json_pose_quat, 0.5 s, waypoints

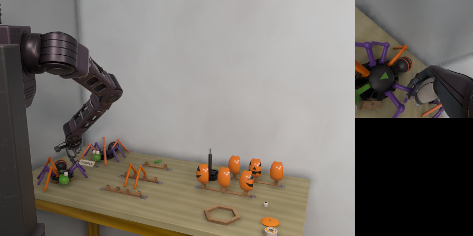R 554 -63 61, 20 -21 -96, 84 54 5, 5, tips 13 31 105, 20 48 106, 5 48 105, -9 36 47, -19 35 43. Base. Camera -887 -440 611, 97 -4 -24, -4 -100 0
{"arm": {"position": [0.554, -0.063, 0.061], "rotation": [0.138, 0.478, 0.866, -0.046], "gripper": 0.005, "thumb": [0.013, 0.031, 0.105], "index": [0.020, 0.048, 0.106], "middle": [0.005, 0.048, 0.105], "ring": [-0.009, 0.036, 0.047], "little": [-0.019, 0.035, 0.043]}, "base": [0.000, 0.000, 0.000]}

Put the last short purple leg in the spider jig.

{"arm": {"position": [0.552, -0.063, 0.057], "rotation": [0.128, 0.479, 0.867, -0.042], "gripper": 0.000, "thumb": [0.014, 0.042, 0.101], "index": [0.019, 0.041, 0.103], "middle": [0.005, 0.043, 0.103], "ring": [-0.009, 0.035, 0.048], "little": [-0.018, 0.035, 0.044]}}
